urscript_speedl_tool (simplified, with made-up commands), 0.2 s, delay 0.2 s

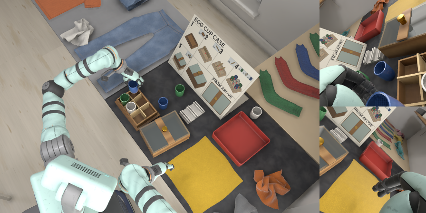R -10 1030 219, 0 100 0, 89 0 46, 81, tips 13 -10 103, 18 89 104, 3 90 105. L -125 1094 638, 1 100 1, -98 1 20, 39, tips 13 -10 104, 18 -62 105, 3 -62 105. Base. Camera 1228, 0 90 43, 100 0 0

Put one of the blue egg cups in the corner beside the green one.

right: speedl(in_tool([-0.001, 0.002, 0.001, 0.00, 0.00, 0.00]), a=5)
right: rq_move(0)
right: set_thumb([0.000, 0.000, 0.000])
right: set_index([0.000, 0.000, 0.000])
right: set_middle([0.000, 0.000, 0.000])
left: speedl(in_tool([0.001, -0.001, 0.002, 0.00, 0.00, 0.00]), a=5)
left: rq_move(179)
left: set_thumb([0.000, 0.000, 0.000])
left: set_index([0.000, 0.000, 0.000])
left: set_middle([0.000, 0.000, 0.000])
set_base([0.000, 0.000, 0.00])
